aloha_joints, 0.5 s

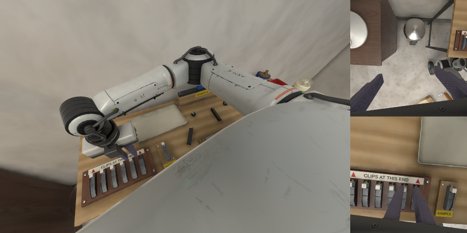R joints 83 10 -91 105 -99 94 108, 359 7 873, 4 -7 -100, -22 -97 6, 24. L joints 15 121 -4 99 122 -98 6, 323 494 1125, 0 0 -100, 0 -100 0, 128. Torso joints 349. Base. Head -35 52. Camera 132 -43 1311, 50 -35 -79, -57 -82 0
[0.270, 2.120, -0.066, 1.727, 2.135, -1.702, 0.100, 1.00, 1.443, 0.181, -1.583, 1.838, -1.732, 1.639, 1.882, 0.19, 0.349, 0.000, 0.000, 0.000, -0.610, 0.909]

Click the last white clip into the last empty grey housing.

[0.271, 2.120, -0.067, 1.727, 2.135, -1.702, 0.100, 1.00, 1.436, 0.588, -1.553, 2.125, -1.740, 1.668, 2.190, 0.19, 0.349, 0.000, 0.000, 0.000, -0.610, 0.909]
